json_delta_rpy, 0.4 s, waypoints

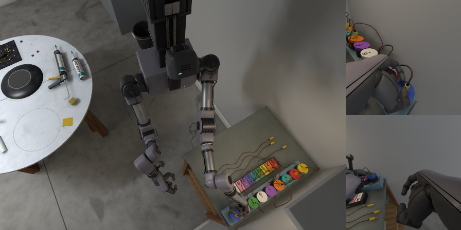R 563 -146 206, 9 71 -70, 96 -24 -12, 9, tips 16 30 108, 22 63 110, 5 43 74, -11 40 66, -27 38 60. L 814 114 130, 67 -34 -66, -34 -93 13, 6, tips 16 -32 108, 22 -61 109, 5 -44 71, -11 -40 64, -27 -38 57. Base. Camera 652 -183 1367, -37 12 -92, 32 95 -1

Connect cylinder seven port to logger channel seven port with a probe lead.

{"right": {"position": {"x": -0.3, "y": 0.0, "z": -0.4}, "grip": 0.10, "thumb": {"thumb_x": -0.1, "thumb_y": 0.1, "thumb_z": 0.0}, "index": {"index_x": -0.2, "index_y": 0.1, "index_z": 0.3}, "middle": {"middle_x": 0.0, "middle_y": 0.0, "middle_z": 0.1}, "ring": {"ring_x": -0.2, "ring_y": 0.0, "ring_z": -0.6}, "little": {"little_x": -0.2, "little_y": -0.7, "little_z": 0.3}}, "left": {"position": {"x": -39.5, "y": 18.7, "z": 64.3}, "grip": 0.09, "thumb": {"thumb_x": 0.0, "thumb_y": 2.0, "thumb_z": 1.0}, "index": {"index_x": 0.0, "index_y": -2.0, "index_z": 1.0}, "middle": {"middle_x": 0.0, "middle_y": 0.6, "middle_z": 3.7}, "ring": {"ring_x": -0.2, "ring_y": 0.4, "ring_z": 2.2}, "little": {"little_x": -0.2, "little_y": 0.5, "little_z": 2.1}}, "base": {"forward": -0.1, "left": 0.1, "turn_left": 0.0}}
